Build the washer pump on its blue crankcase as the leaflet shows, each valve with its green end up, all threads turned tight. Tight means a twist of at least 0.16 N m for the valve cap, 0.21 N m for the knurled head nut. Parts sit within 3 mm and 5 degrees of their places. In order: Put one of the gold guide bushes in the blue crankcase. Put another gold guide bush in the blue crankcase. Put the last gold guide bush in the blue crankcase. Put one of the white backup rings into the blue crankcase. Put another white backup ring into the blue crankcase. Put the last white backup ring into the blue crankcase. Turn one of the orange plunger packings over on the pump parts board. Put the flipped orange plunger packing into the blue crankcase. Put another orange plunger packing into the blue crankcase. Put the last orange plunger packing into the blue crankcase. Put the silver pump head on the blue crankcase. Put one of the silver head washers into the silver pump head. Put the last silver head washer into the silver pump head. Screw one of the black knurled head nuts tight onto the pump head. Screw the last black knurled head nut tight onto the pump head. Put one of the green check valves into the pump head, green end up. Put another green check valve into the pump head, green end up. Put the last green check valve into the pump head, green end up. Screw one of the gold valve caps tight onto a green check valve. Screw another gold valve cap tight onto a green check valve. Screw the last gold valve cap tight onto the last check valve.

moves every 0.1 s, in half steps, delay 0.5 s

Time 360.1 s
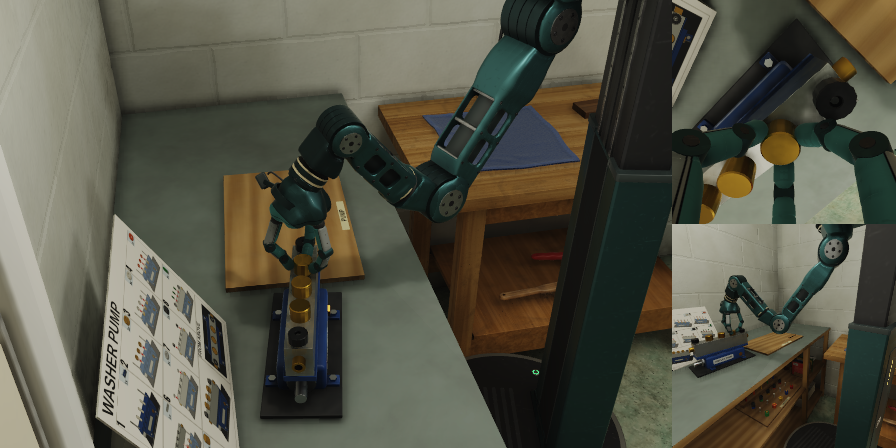C535 R483695501500600501596500528028t500477651i518510650m481511652e541681531

Rt500529483i465480474m536479472
R497502500i466480474
R497502500500512500500
R497502500500524500500t500527484
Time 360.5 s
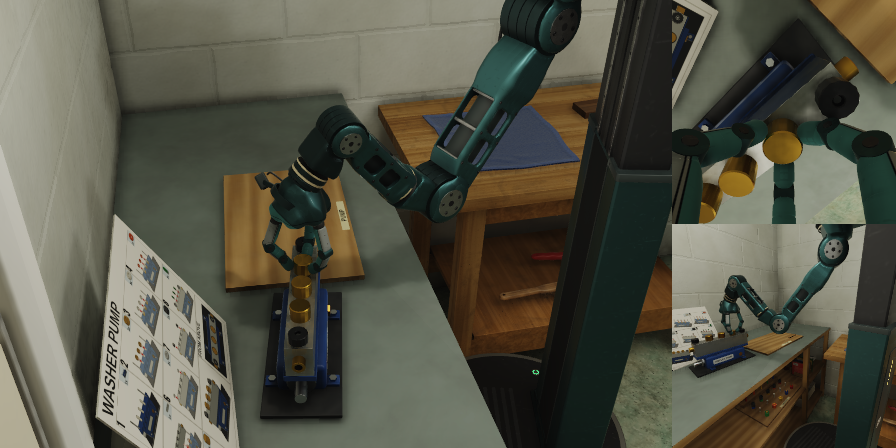C535 R483695500500600500596500528029t500476651i519511650m481511651e542681531

R497502500500530500500
R497500500500534500500
R497500500500530500500
R497500500500520500500
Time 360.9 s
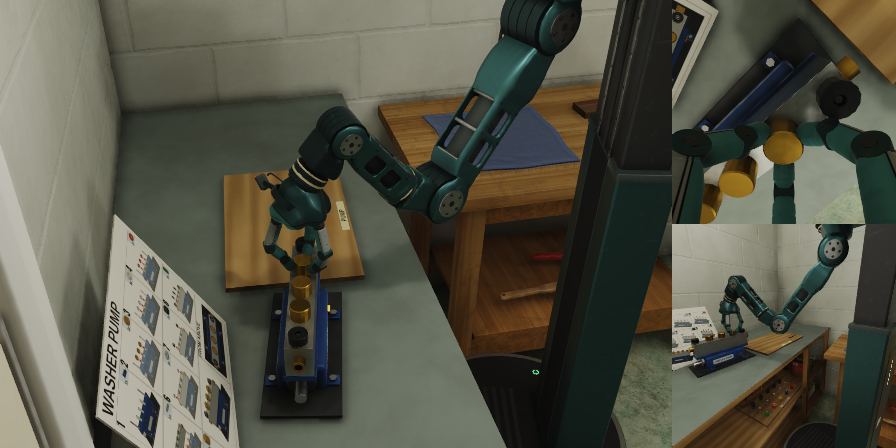C535 R483695500500600500596500527025t500478650i518510650m482510651e542681531

R500500500500498500500
hold
hold
hold
